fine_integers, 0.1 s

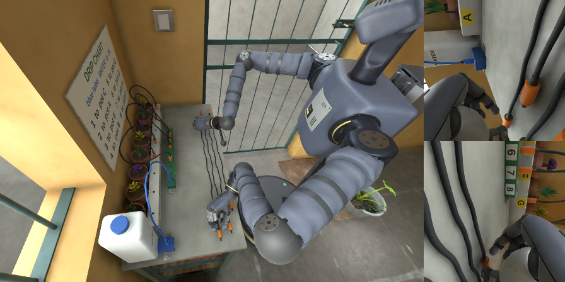R 576 -160 18, 27 -73 -63, 94 34 0, 9, tips 15 30 124, 15 63 125, 6 44 74, -10 40 66, -21 39 59. L 406 362 27, -23 74 -64, -95 -30 0, 9, tips 15 -30 125, 15 -64 125, 6 -43 74, -10 -40 66, -22 -39 60. Base. Camera 445 585 751, 5 -66 -75, -99 -14 6
57643,-15992,1781,13406,19178,-6354,888,1491,2977,12411,1543,6342,12474,633,4388,7445,-990,4042,6594,-2141,3925,5930,40640,36194,2729,-19816,14537,9314,850,1490,-2991,12458,1510,-6362,12537,624,-4321,7379,-987,-4035,6593,-2156,-3914,5984,0,0,0

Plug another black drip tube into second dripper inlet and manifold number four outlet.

57884,-15760,1466,13397,19182,-6333,922,1479,3047,12413,1489,6334,12513,626,4381,7411,-995,4073,6573,-2106,3906,5884,40565,36468,2011,-19832,14541,9304,903,1489,-3001,12458,1492,-6464,12543,617,-4312,7378,-988,-4034,6601,-2107,-3922,5918,10,0,1
